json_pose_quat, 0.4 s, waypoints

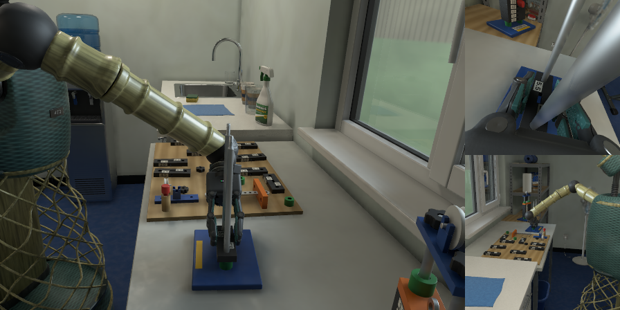R 900 -341 69, 30 -79 -53, -94 -35 0, 40. Base. Camera 1065 -972 494, -23 91 -35, 97 26 4
{"arm": {"position": [0.900, -0.341, 0.069], "rotation": [0.274, 0.718, -0.500, 0.398], "gripper": 0.040}, "base": [0.000, 0.000, 0.000]}

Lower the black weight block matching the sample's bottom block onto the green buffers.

{"arm": {"position": [0.901, -0.341, 0.069], "rotation": [0.274, 0.718, -0.500, 0.399], "gripper": 0.057}}
